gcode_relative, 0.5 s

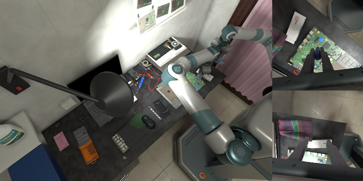R 497 -347 147, 0 0 -100, -100 1 0, 60. L 472 -161 116, -1 0 -100, -71 71 0, 19. Base. Camera 252 577 1131, 39 -27 -88, -65 -76 -5

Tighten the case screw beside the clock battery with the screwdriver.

T2 G91 G1 X-0.8 Y1.9 Z-0.1 A0.1 B0.3 C-60.5 S0.0
